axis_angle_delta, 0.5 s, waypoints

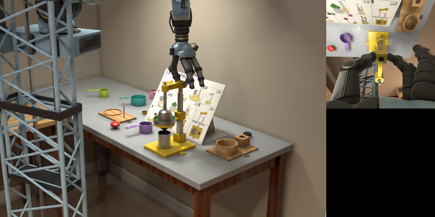R 424 -365 308, -5 -5 -100, -35 -93 6, 24, tips 0 -23 175, 30 94 176, 0 25 177, -30 94 176. Base. Camera -1373 -1223 851, 84 44 -32, 47 -88 1

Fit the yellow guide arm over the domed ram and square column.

position: -0.3 0.1 0.1; gripper: 1.0; thumb: 0.0 3.8 -2.1; index: 0.0 0.0 0.0; middle: 0.0 -5.9 -4.1; ring: 0.0 0.0 0.0
base: 0.0 0.0 0.0
